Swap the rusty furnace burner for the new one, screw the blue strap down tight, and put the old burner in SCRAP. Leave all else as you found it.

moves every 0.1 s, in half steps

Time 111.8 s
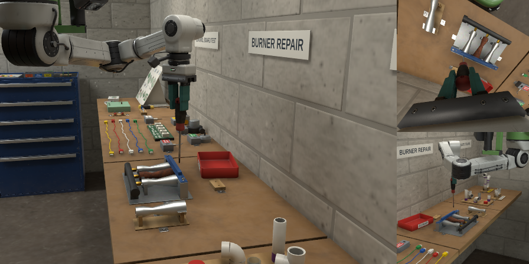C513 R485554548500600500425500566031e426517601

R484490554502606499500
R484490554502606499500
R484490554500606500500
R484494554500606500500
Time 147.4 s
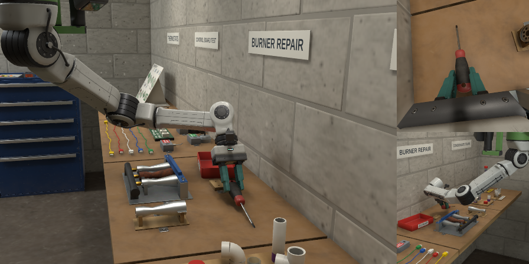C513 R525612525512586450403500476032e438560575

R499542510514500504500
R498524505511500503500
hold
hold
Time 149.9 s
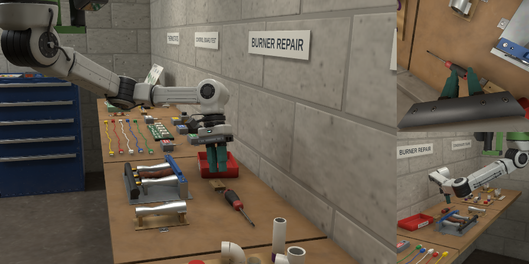C513 R514597529508595469425527561023e437546586

R461498508521594477500e491472521
R461496508520594478500e491472521
R460496510519594480500e492472518
R460496510518596483500e493468517
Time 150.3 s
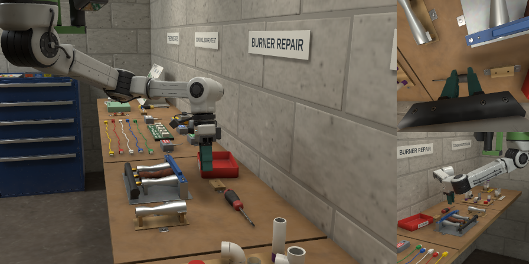C513 R505596531505598480495520598023e434540590

R461498508517596486500e497466515
R461496508518596488500e499464514
R461496508518596490500e501464513
R461496508517598493500e502460512
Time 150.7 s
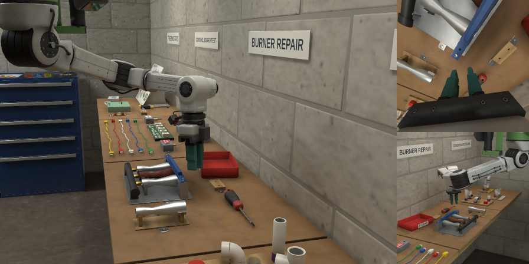C513 R497596533503599489555508583023e434533594

R461496508516596496500
R465496508515588499500
R472506506512572500500
R479516503507554501500
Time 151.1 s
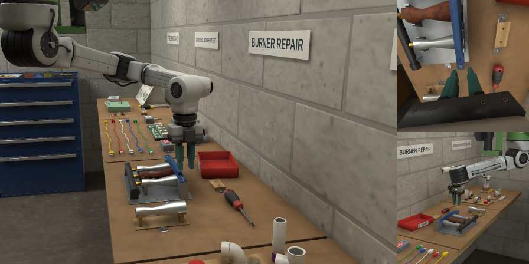C513 R490596534501600498594500535023e434526596

R488526502504532500500
R494530501503512501500
R498520501
R500508500500500500500
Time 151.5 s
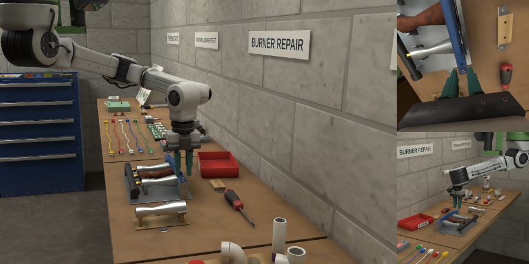C513 R488601535500600500598500521023e434528595

hold
hold
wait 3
R500506500
R500512500
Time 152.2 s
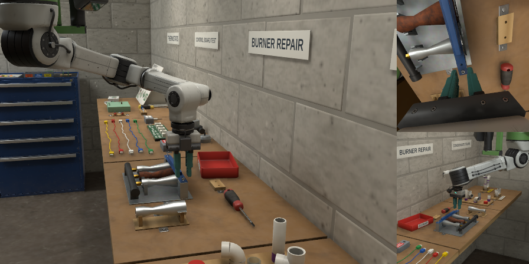C513 R488602535500600500598500521023e434528595

R500516500
R502516499e504502498
R502510499
R500502500
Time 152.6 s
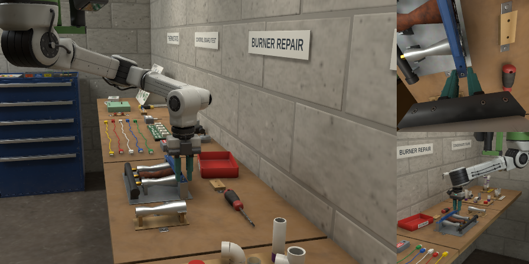C513 R489605535500600500598500521023e434529595

hold
R498500501500500500477
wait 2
R499498498
hold
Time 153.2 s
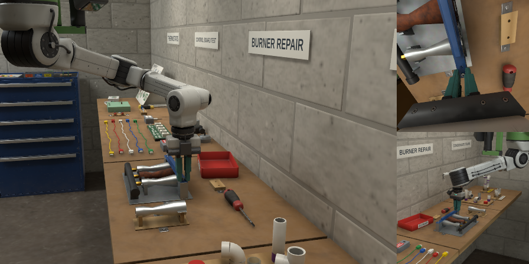C513 R488605535500600500598500521010e434529595

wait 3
R500500500
hold
hold
R500488500
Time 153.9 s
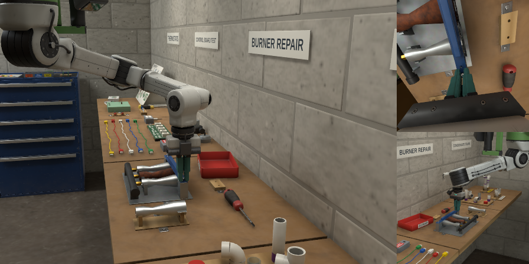C513 R488605535500600500598500521008e434529595

R500474500
R503460501
R507456505
R529462520
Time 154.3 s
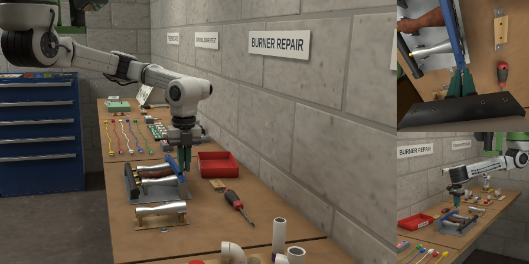C513 R489598535500600500598500521008e435526596

R552474537
R575488553
R588496561500500500500e527488487
R588508561e533494482
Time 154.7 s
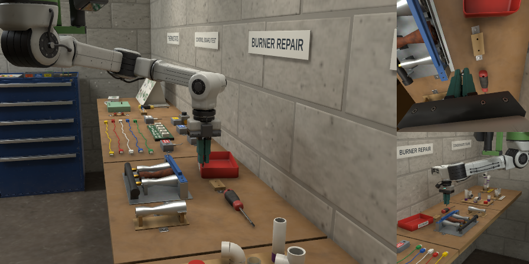C513 R506594547499600500598501521008e438523594

R580522554e531508478
R555546538e522526479
R533562523e515530482
R515558510
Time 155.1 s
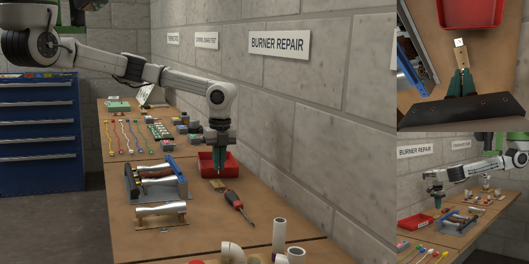C513 R517604554500600500598500521008e444527590

R504538503
R497520499
hold
R500500500
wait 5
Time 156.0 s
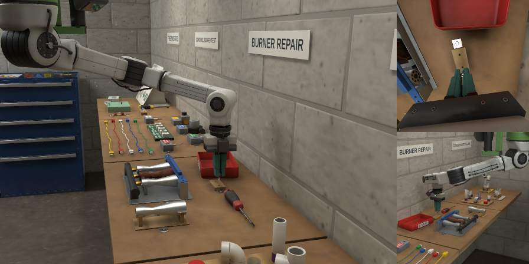C513 R517608554500600500598500521008e444530589

R500510500
R499522498
R499526498
R500520500
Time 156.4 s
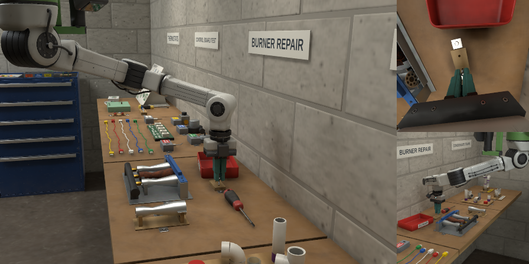C513 R517612554500600500598500521008e444532588

R498510501
hold
hold
hold
R500506500
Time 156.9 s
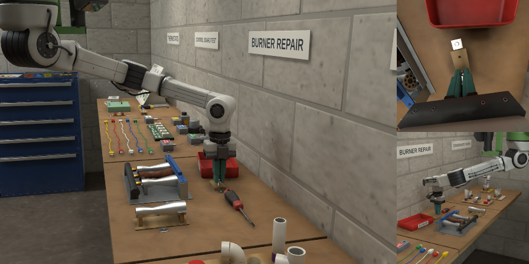C513 R516613554500600500598500521008e444533588

R500510500
R500508500
hold
hold
R499500498500498500515
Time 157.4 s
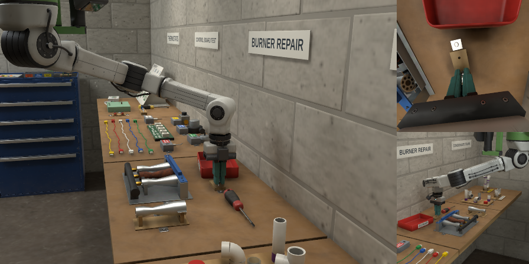C513 R516615554500600500598500521008e444534587

hold
R500500500500500500500
hold
R500498500
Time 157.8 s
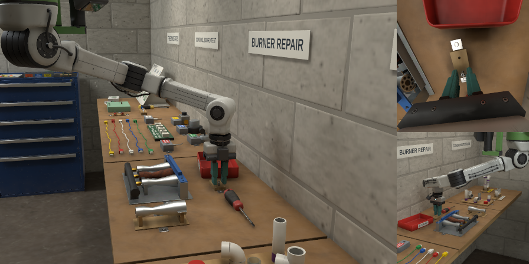C513 R516615554500600500598500521023e444534587

hold
hold
hold
R500486500
R500468500
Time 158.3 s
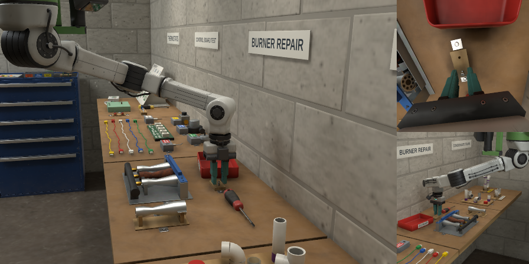C513 R516614554500600500598500521023e444533587

R496442502e496464514
R490426508e491452521
R473432526
R451452548
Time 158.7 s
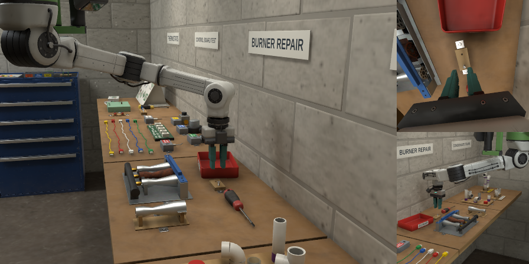C513 R514601557500600500598500521023e441525592

R428472572
R409486588
R398492601e383484548
R396492602e376480540
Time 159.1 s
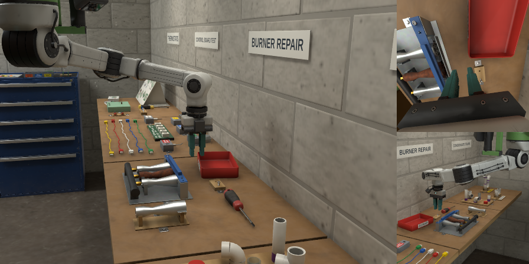C513 R496596574500600500598500521023e420522603

R400492596e379484530
R408494589e392490518
R428504572e416496509
R447516549e445502503
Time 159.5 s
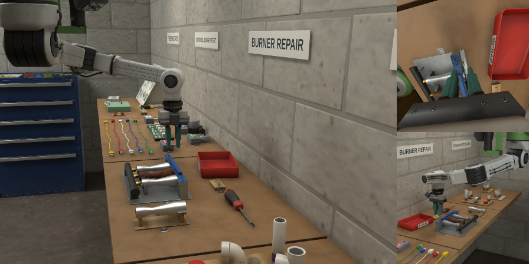C513 R478595592500600500598500522023e397520607

R471526527
R488528511
R498520501
hold
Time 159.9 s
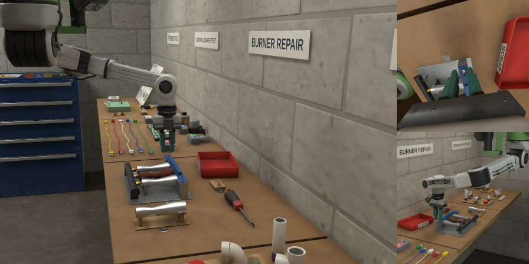C513 R473601597500600500598500521023e393522607

hold
hold
R500498500
hold
R500498500
R500498500
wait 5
R500506500
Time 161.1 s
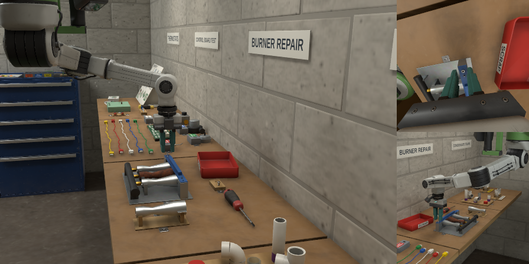C513 R473601597500600500598500521023e394522607

R500514500
R500518500
R500516500
R500510500
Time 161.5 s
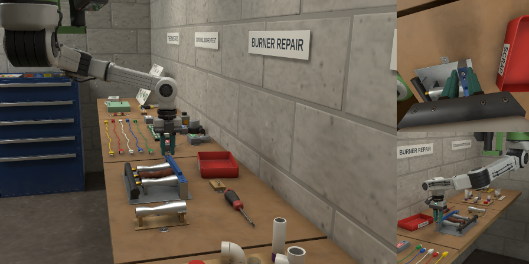C513 R473604597500600500598500521023e394524606

hold
R500500500
R500500500500500500477
hold
hold
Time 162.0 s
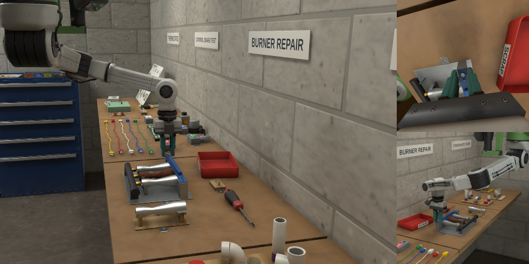C513 R473605597500600500598500521020e394525606

hold
hold
hold
hold
hold
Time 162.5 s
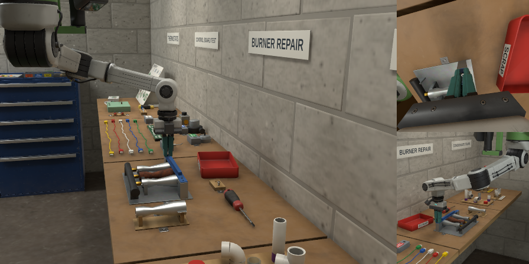C513 R473605597500600500598500521008e394525606

R500484500
R500470500
R503458496
R510456490
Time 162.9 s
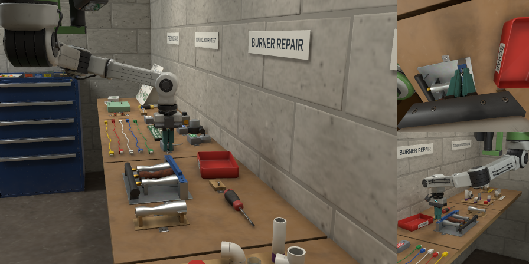C513 R473599597500600500598500522008e394522607

R535464472e538478502
R562476450e567488497
R582490432e593496490
R592496422
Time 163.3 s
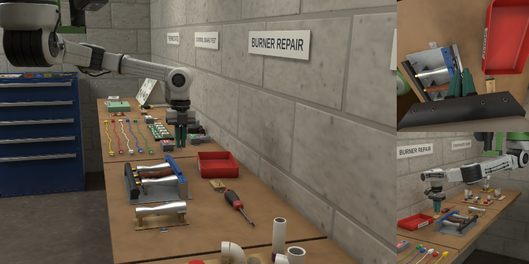C513 R487594585500600500598500521008e406519606

R596500422
R595502420
R591506425
R585516431e592514456
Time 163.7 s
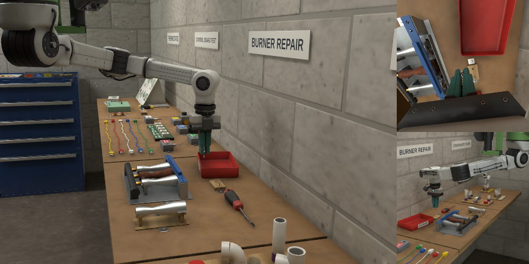C513 R507595569499600500598501521008e429522599

R562542450e566522462
R537562468e544530469
R516558487
R504542495
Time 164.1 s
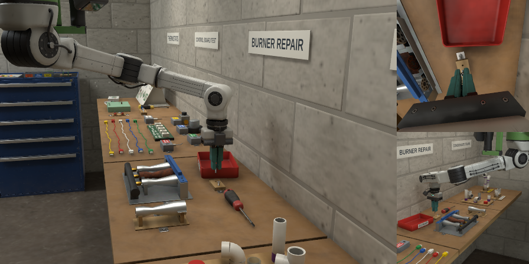C513 R514606563500600500598500521008e440527592

R500520500
hold
hold
hold
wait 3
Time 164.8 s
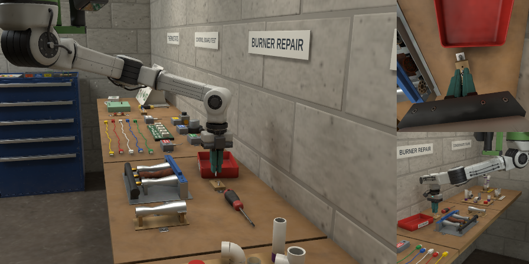C513 R515608563500600500598500521008e440529592

R498512501
R498524501
R498526501
R500520500
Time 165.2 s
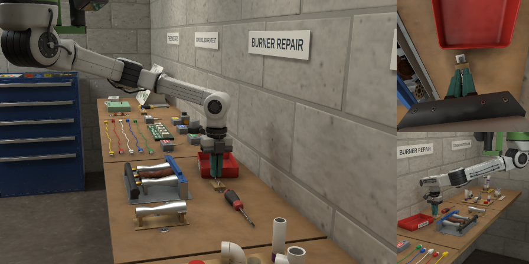C513 R514612563500600500598500521008e440531591

R500512500
hold
hold
R499504498
R500510500
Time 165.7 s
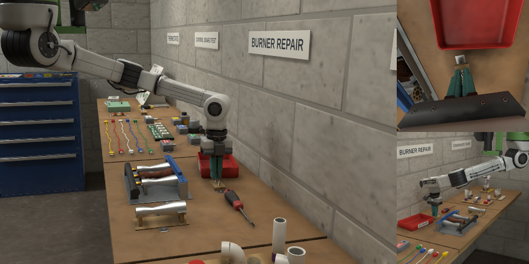C513 R514614563500600500598500521008e440532591

R500508500
hold
hold
R498500501500500500515
hold
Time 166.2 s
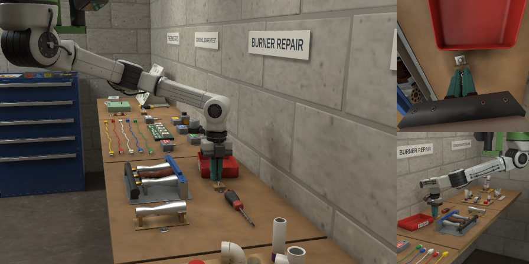C513 R514615563500600500598500521008e440533590

hold
hold
hold
hold
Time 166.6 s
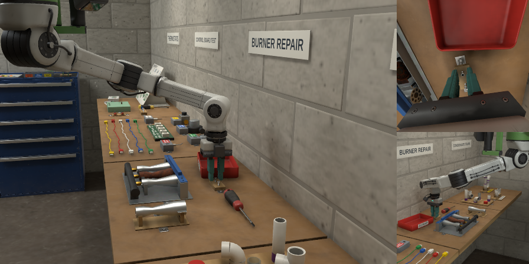C513 R514615563500600500598500521023e440533590

hold
hold
R499496498
R499484498
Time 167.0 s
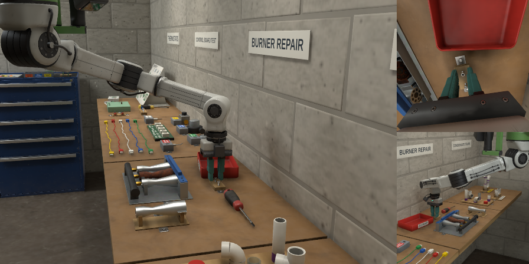C513 R514615563500600500598500521023e440533590

R500468500500500500507
R492444502503500501500
R480428504508500502500e494446519
R454436507521500505500
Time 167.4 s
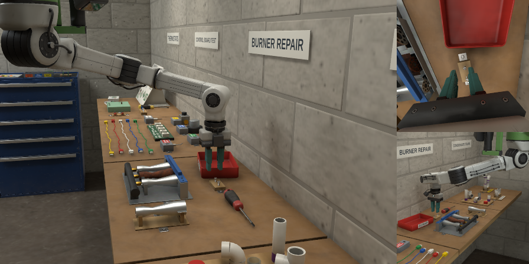C513 R513606563500600501598500521027e439526593

R429456512532498508500
R408474516540498510500e482464517
R400482518545498512500e487484509
R404486516542498511500e491494505
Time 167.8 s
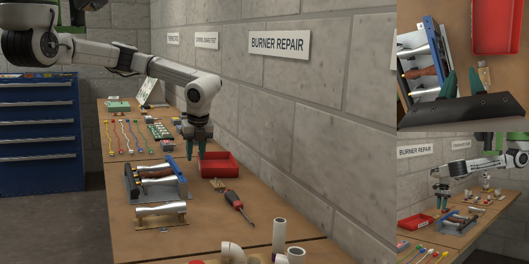C513 R497598566494597525598500522030e435518597

R414488513540498510500e498498501
R435508511529498507500e504502498
R462526505519498506500e510516492
R481534503e508518493
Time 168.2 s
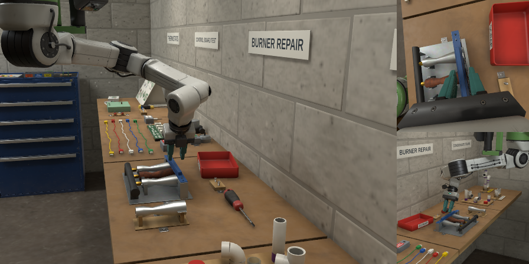C513 R481598569488586549597500524030e435519597

R493532499503500501470e507520492
R497520499500500500500
R499508498
hold
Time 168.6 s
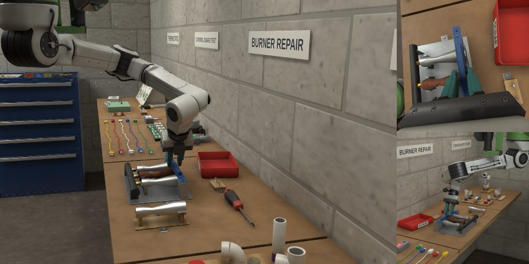C513 R480603569488586550597500524019e435521596

hold
hold
hold
hold
R500482500
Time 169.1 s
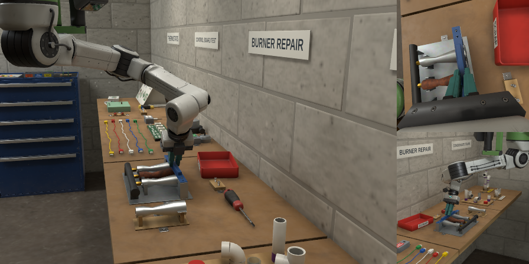C513 R480603569488586550597500524011e435521596

R504466498
R518462495
R537468489
R567480481
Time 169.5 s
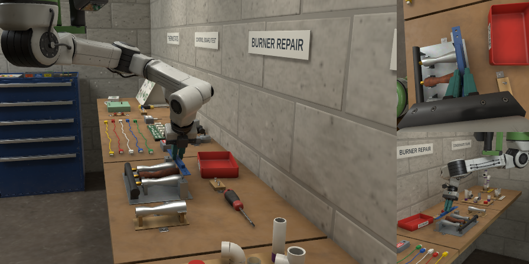C513 R484596568488586550597500524011e438518595

R584498474
R573530478
R547556486
R521578493e521544472
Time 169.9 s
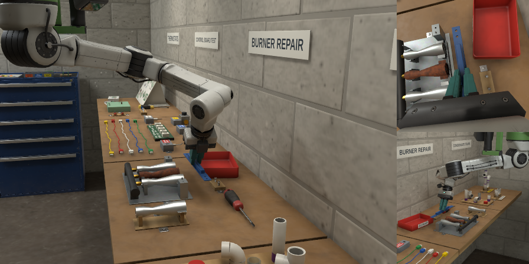C513 R497600564487586550597500524011e449523587

R508586498e511546478
R500570500e504534486
R497544499e501526490
R499518498e500512496
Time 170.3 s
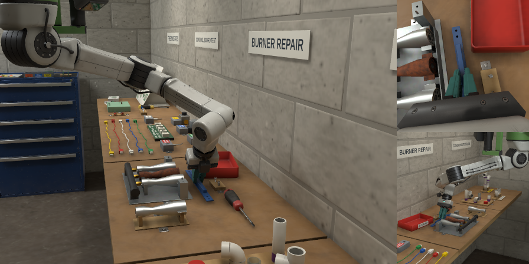C513 R499615563488586550597500524011e450530583

hold
hold
R500500500500500500521
hold
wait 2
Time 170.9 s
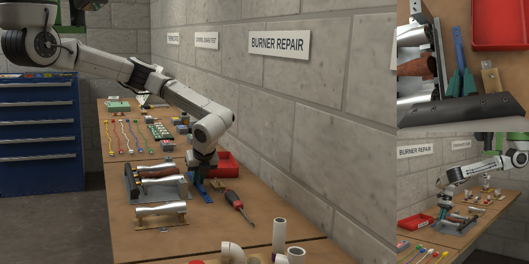C513 R499617563488586550597500524014e450531583

hold
hold
hold
hold
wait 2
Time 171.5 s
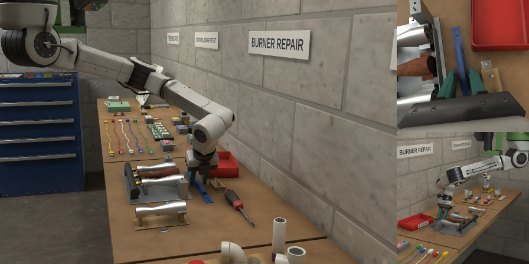C513 R499617563488586550597500524032e450531583

R500484500
R500462500
R498434501
R497418499498504501515
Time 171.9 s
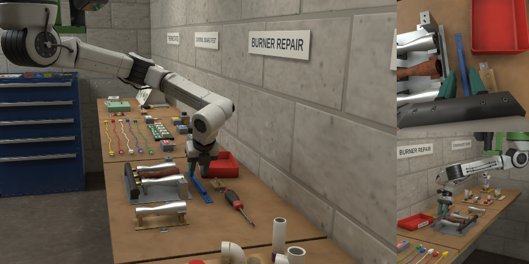C513 R499607563488586550597500523032e450527585

R489428501494516501500
R478450501490530503500
R466476500486548503500e450464541
R461494499483560502500e430478547
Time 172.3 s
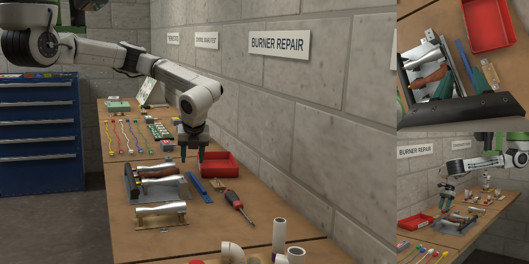C513 R495598563497589546600502502046e443518592

R455502502485566501500e413494550
R454502500488570500500e400514546
R456500499493570495500e392520541
R456498499496570493500e388522532
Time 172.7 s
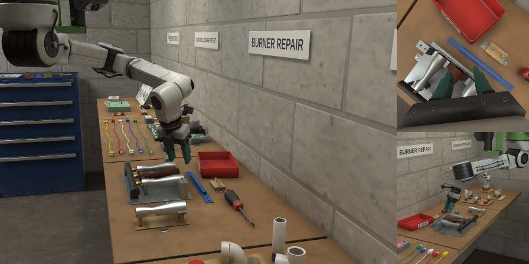C513 R484599563521592533585499448047e422519602

R454498500501570493500e387508528
R456498499502570492500e384506521
R456498499508568489500e378506514
R456500499510564485500e380500506
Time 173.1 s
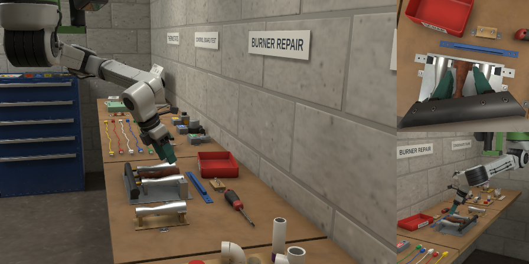C513 R475598563541589520549497413047e398521607

R462508498510556485500e407486501
R472522499509542488500e436488499
R484542500506524494500e470510496
R491558500502510499500e486536492
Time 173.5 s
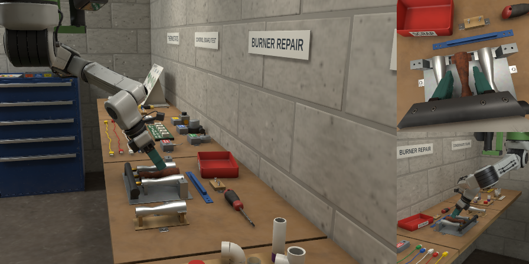C513 R470605563551585513525500403047e383521606

R498556501e496538493
R500542500500500500460
R500522500500500500460
R500508500500500500460
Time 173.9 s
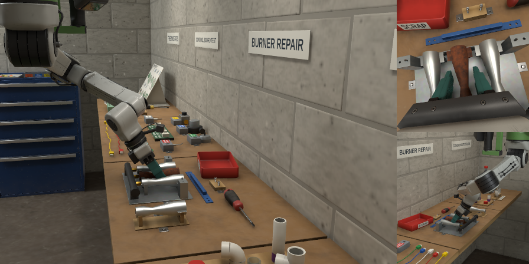C513 R470612563551585512524500403047e383527605

hold
hold
hold
hold
R500500500500500500460
